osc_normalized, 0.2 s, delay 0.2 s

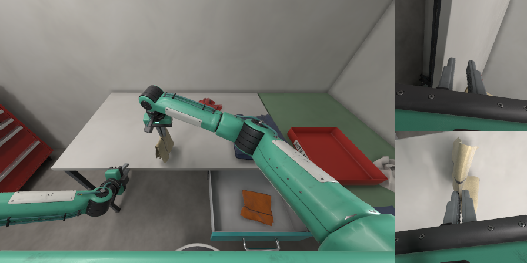R 609 168 978, 12 1 -99, -5 100 0, 5. L 500 345 851, 89 3 -46, 46 4 89, 20. Base. Head 0 45. Camera 136 4 1469, 71 0 -71, 0 -100 0

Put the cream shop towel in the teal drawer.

[-0.156, -0.207, -0.013, -0.010, 0.013, 0.005, 0.88, 0.000, 0.000, 0.000, 0.000, 0.000, 0.000, 0.64, 0.000, 0.000, 0.000, 0.000, 0.000]
